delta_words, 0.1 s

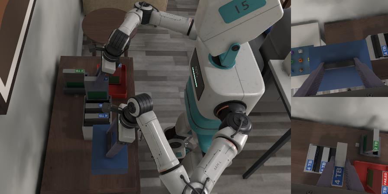R -123 944 764, -36 93 -3, -7 0 100, 26. L -42 923 465, -35 94 -3, -7 0 100, 79. Base. Camera 1206, 7 80 59, 100 -9 0

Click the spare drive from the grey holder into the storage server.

R left 1 down 7 near 1 tipaway 0 close 26 L right 1 up 1 tipaway 0 close 10 B500500500
